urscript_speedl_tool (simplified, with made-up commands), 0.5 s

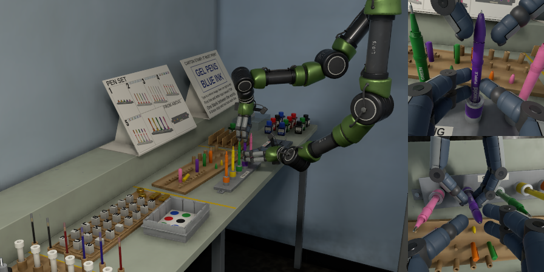R 153 556 1746, -7 99 -13, -41 -15 -90, 17, tips 0 -18 145, 12 16 147, -12 16 147. L 164 622 1739, -88 17 44, 45 0 89, 7, tips 0 12 145, 12 -12 147, -12 -12 147. Base. Camera 1545, 0 30 95, 100 0 0

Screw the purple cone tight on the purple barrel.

right: speedl(in_tool([0.003, 0.011, 0.000, 0.16, 0.12, -2.06]), a=5)
right: rq_move(221)
right: set_thumb([0.000, 0.000, 0.000])
right: set_index([0.000, 0.000, 0.000])
right: set_middle([0.000, 0.000, 0.000])
left: speedl(in_tool([0.000, -0.001, 0.000, 0.00, 0.00, 0.00]), a=5)
left: rq_move(255)
left: set_thumb([0.000, 0.000, 0.000])
left: set_index([0.000, 0.000, 0.000])
left: set_middle([0.000, 0.000, 0.000])
set_base([0.000, 0.000, 0.000])
